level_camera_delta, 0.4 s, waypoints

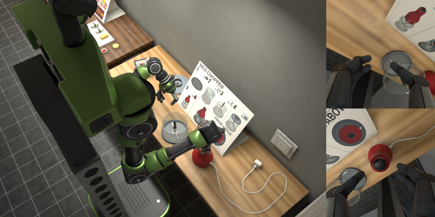R 142 1249 669, 0 100 0, 7 0 -100, 71, tips 0 -45 146, 12 44 147, -12 44 147. L -28 1277 943, -3 100 -7, 89 0 -46, 41, tips 0 30 146, 12 -29 147, -12 -28 147. Base. Camera 2217, -3 82 57, 100 4 0

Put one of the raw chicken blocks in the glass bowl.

R500500500500500500501t500500500i500500500m500500500 L441531656500488499501t500500500i500500500m500500500 B500500500
